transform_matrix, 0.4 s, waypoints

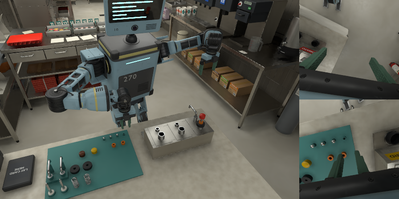R 345 -219 110, 0 0 -100, 22 98 0, 29. L 342 383 296, 0 0 -100, 0 100 0, 110. Base. Camera 1089 -547 906, -67 44 -60, 54 84 2
right matrix: -0.976 0.216 0.004 0.345 0.216 0.976 0.001 -0.219 -0.004 0.002 -1.000 0.110; gripper: 0.029
left matrix: -1.000 -0.002 -0.003 0.342 -0.002 1.000 -0.002 0.383 0.003 -0.002 -1.000 0.296; gripper: 0.110
base: 0.000 0.000 0.000

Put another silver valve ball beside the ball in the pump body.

right matrix: -0.976 0.216 0.001 0.307 0.216 0.976 -0.001 -0.263 -0.002 -0.001 -1.000 0.071
left matrix: -1.000 -0.002 -0.002 0.342 -0.002 1.000 -0.001 0.383 0.002 0.000 -1.000 0.296
